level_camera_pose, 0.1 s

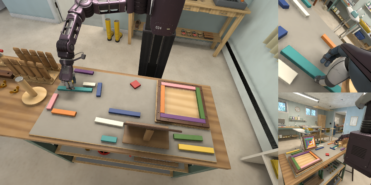R -312 607 470, 0 100 0, 0 0 -100, 31, tips 13 18 105, 20 61 106, 5 61 105, -9 34 55, -18 33 50. Base. Camera 665, 7 81 59, 100 -9 0
R422652367500600500500500400031t500500500i500500500m500500500r500500500l500500500 B500500500

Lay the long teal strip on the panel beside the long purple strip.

R422653367500600500499500400031m501500500l501500500
